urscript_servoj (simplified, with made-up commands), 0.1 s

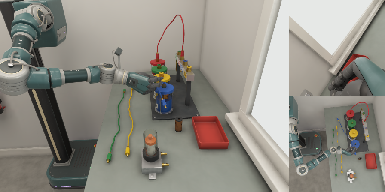R joints 13 68 -34 109 -16 -37 173, 603 -326 1005, 83 50 -25, 49 -86 -11, 0, tips 15 41 124, 23 50 126, 6 50 125, -10 41 60, -21 40 55. Torso joints 748. Base. Camera 539 -1080 1356, 0 87 -49, 100 -2 -5
servoj([0.2243, 1.1851, -0.5890, 1.9087, -0.2742, -0.6485, 3.0245])
rq_move(255)
set_thumb([0.015, 0.041, 0.124])
set_index([0.023, 0.050, 0.126])
set_middle([0.006, 0.050, 0.125])
set_ring([-0.010, 0.041, 0.060])
set_little([-0.021, 0.040, 0.055])
set_torso([0.748])
set_base([0.000, 0.000, 0.0000])

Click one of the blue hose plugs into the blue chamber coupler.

servoj([0.2264, 1.1960, -0.5925, 1.9034, -0.2729, -0.6269, 3.0141])
set_thumb([0.015, 0.044, 0.123])
set_index([0.023, 0.048, 0.125])
set_middle([0.006, 0.048, 0.125])
set_ring([-0.010, 0.041, 0.059])
set_little([-0.021, 0.041, 0.054])
